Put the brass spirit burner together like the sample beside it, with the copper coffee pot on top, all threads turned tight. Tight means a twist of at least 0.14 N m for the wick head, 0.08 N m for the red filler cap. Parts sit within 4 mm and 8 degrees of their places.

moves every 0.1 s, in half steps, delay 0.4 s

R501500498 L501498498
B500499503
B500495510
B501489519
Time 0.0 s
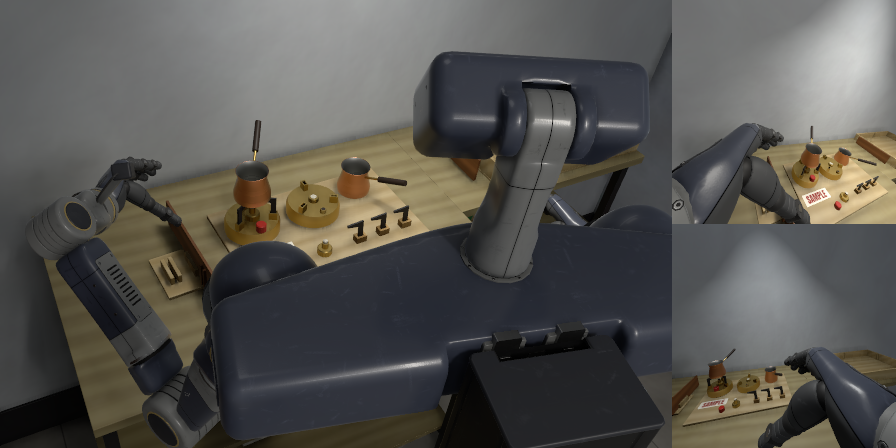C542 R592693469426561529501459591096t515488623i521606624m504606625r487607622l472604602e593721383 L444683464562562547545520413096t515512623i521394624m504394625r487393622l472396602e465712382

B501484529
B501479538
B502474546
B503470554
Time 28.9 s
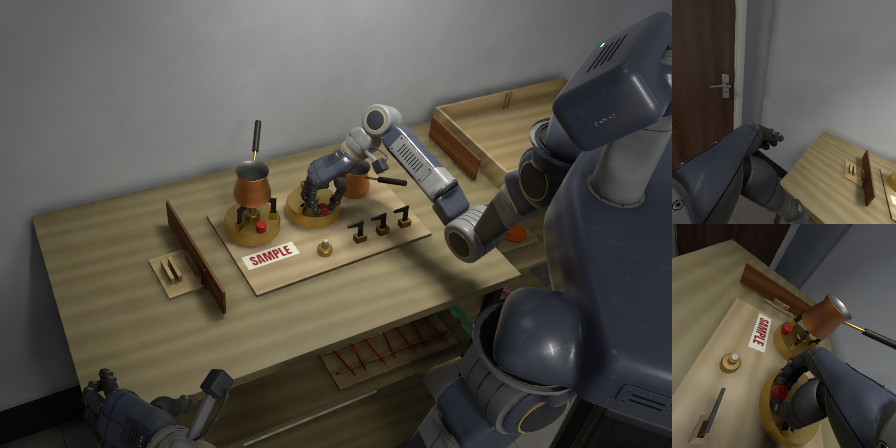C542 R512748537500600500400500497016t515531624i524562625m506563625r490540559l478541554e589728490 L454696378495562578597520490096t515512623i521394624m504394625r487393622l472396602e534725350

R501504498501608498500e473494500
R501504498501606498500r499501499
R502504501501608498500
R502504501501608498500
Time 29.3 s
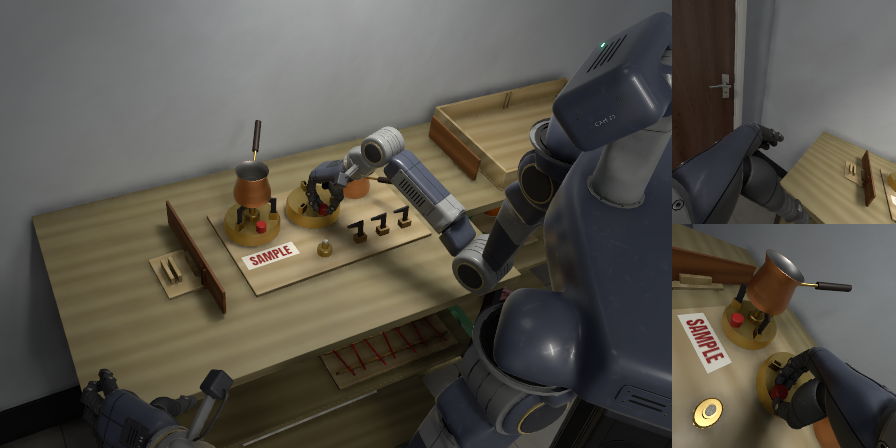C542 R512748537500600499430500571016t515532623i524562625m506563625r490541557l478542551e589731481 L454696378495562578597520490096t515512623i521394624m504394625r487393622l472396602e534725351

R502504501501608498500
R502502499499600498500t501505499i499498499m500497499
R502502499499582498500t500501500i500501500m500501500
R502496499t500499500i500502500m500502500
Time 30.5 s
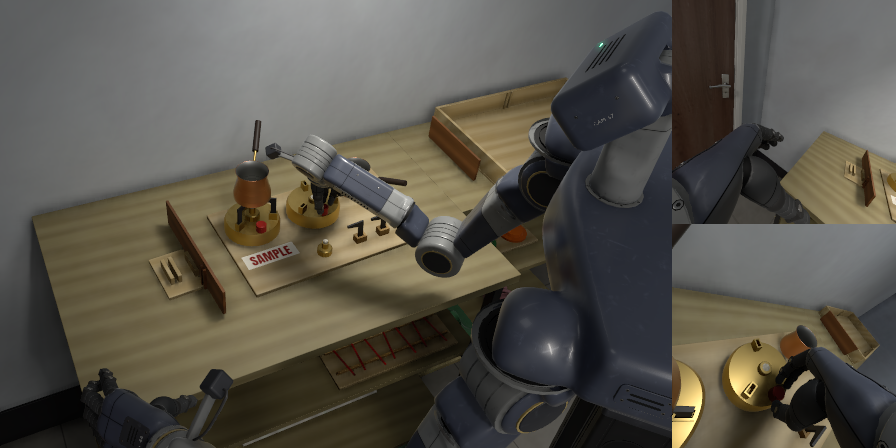C542 R512745537500600500519500598024t514528624i524566625m507566625r490542556l478542551e577726484 L454696378495562578597520490096t515512623i521394624m504394625r487393622l472396602e534725351

R502500501500394500500r500500502l501498503
R503500503500394500500r500500502l501499503
R501498502499392502500r500500502
R501498502498392501500r500500502
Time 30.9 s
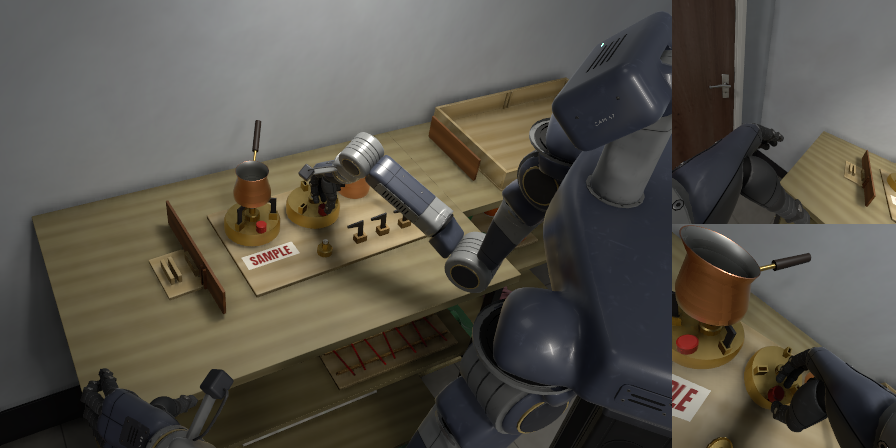C542 R512745537501600500441501581026t514527624i524568625m507567625r490540562l478541555e589730482 L454696378495562578597520490096t515512623i521394624m504394625r487393622l472396602e534725351

R502500501498392499500r500500502l500500501
R502500501500392500500
R502502501500392500500
R502506499500402500500t501503500i499496500m500496500
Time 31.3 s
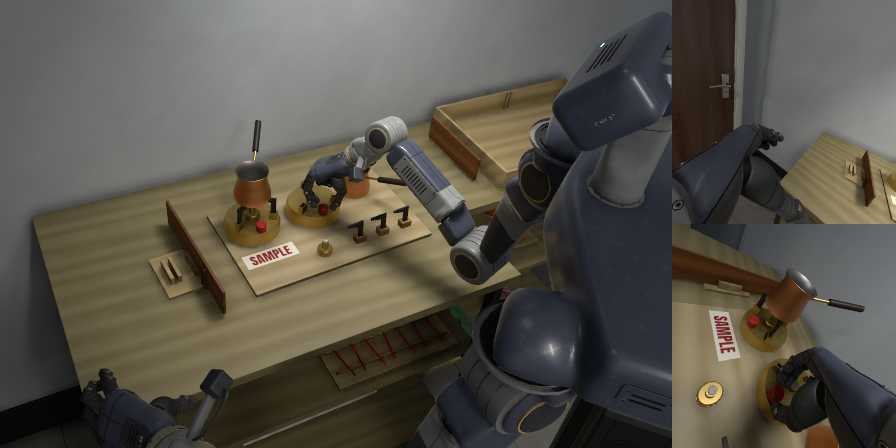C542 R512745537500600500402500522026t514527624i524568625m507568625r490540564l479539559e589728489 L454696378495562578597520490096t515512623i521394624m504394625r487393622l472396602e534725351

R501508498499420502500
R501508498499446502500i500496500m500496500
R502502499500476500500t500502500i500496500m500496500
hold
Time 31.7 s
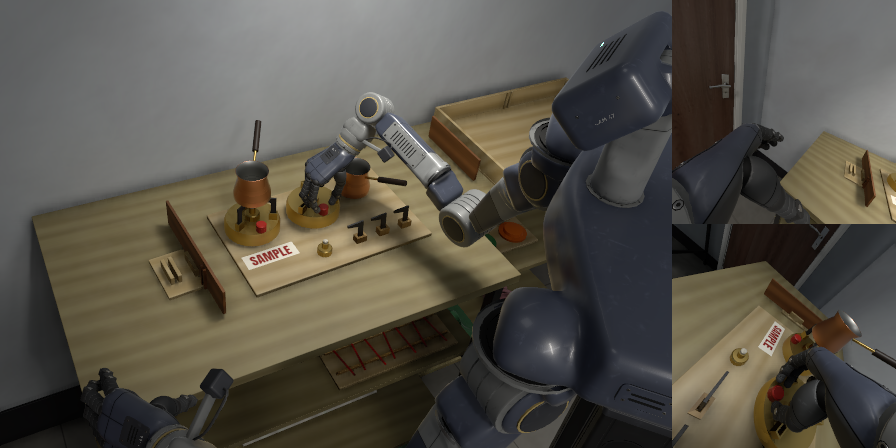C542 R512746538500600500424501435026t514527624i524568625m507568625r490540566l478539560e581715508 L454696378495562578597520490096t515512623i521394624m504394625r487393622l472396602e534725351

Rt500500501i499500500m499500500
Rt501505499i499498499m500498499r500501499l501500499
R502500501500516500500t501510497i499496498m500496498r500500497l501500497e511506499
R502502501500542500500t501511497m500495498
